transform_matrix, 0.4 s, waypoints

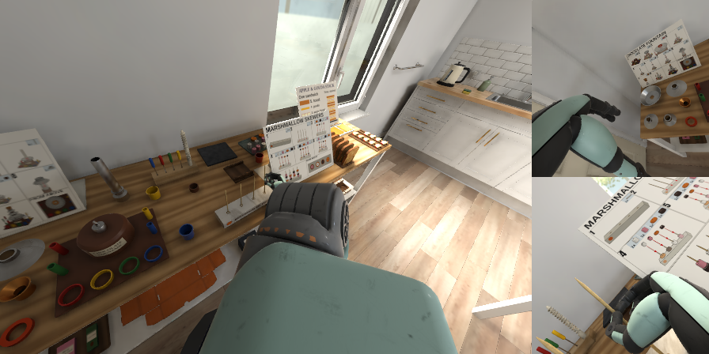R 186 -588 112, 98 18 7, 18 -98 -4, 0, tips 15 32 90, 16 43 92, 5 37 56. L 414 146 519, 0 0 -100, -100 0 0, 81, tips 13 10 103, 18 -89 104, 3 -90 105. Base. Head -73 42. Camera 68 -80 617, 15 -71 -69, -95 -30 10
right matrix: -0.066 0.185 0.981 0.186 -0.052 -0.982 0.182 -0.588 0.996 -0.039 0.074 0.112; gripper: 0.000; thumb: 0.015 0.032 0.090; index: 0.016 0.043 0.092; middle: 0.005 0.037 0.056
left matrix: 0.001 -1.000 0.001 0.414 -1.000 -0.001 0.001 0.146 -0.001 -0.001 -1.000 0.519; gripper: 0.081; thumb: 0.013 0.010 0.103; index: 0.018 -0.089 0.104; middle: 0.003 -0.090 0.105
base: 0.000 0.000 0.000
head: -1.268 0.737

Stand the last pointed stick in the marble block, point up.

right matrix: -0.125 0.186 0.975 0.181 -0.020 -0.983 0.185 -0.586 0.992 0.004 0.126 0.108; thumb: 0.015 0.035 0.089; index: 0.016 0.041 0.091
left matrix: 0.001 -1.000 0.002 0.414 -1.000 -0.001 0.001 0.145 -0.001 -0.002 -1.000 0.519
